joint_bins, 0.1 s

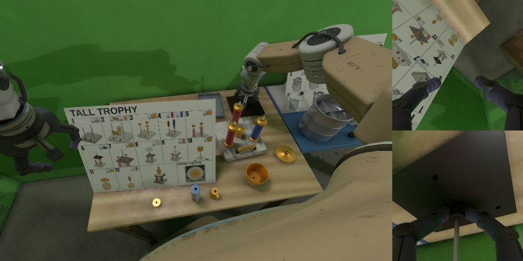R joints 79 39 -118 51 -47 -9 68, 512 -530 27, 27 -31 -91, 76 65 0, 15, tips 0 -17 145, 0 15 146. L joints 126 8 -114 107 -70 17 125, 395 139 270, 18 10 -98, -50 87 -1, 45, tips 0 31 146, 0 -30 146. Torso joints 513. Base. Camera 86 -37 622, 52 -28 -81, -48 -88 0

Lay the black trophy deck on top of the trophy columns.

134 135 127 140 128 126 121 1 128 128 128 128 128 128 128 128 128 128 128 128 128 92 128 128 128 128 128 128 128 128 128 128
